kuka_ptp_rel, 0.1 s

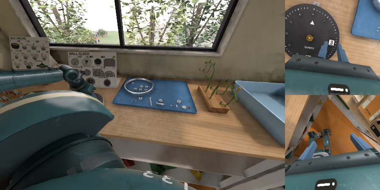R joints 153 58 -115 100 -53 114 -137, 349 -312 404, 0 0 -100, 0 -100 0, 110. L joints 73 131 -90 115 88 -55 20, 200 615 101, 29 19 -94, 55 -83 0, 30. Torso joints 329. Base. Head 45 38. Camera 90 61 489, 56 56 -62, 71 -71 0

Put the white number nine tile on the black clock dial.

SET_base({forward 0.0, left -0.1, turn_left -0.18})
